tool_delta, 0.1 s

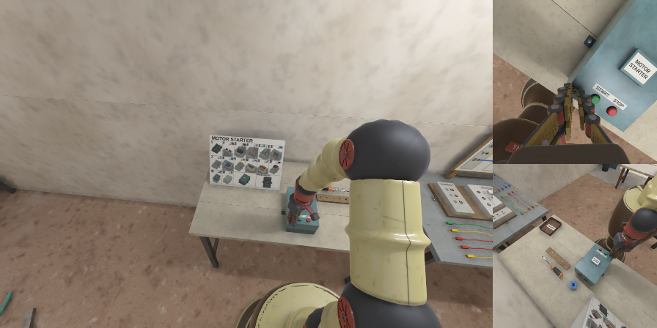R 219 849 411, -1 100 -1, 84 1 54, 8. Base. Camera 972, 0 75 67, 100 0 0

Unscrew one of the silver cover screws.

R500503500500499439492 B500500500
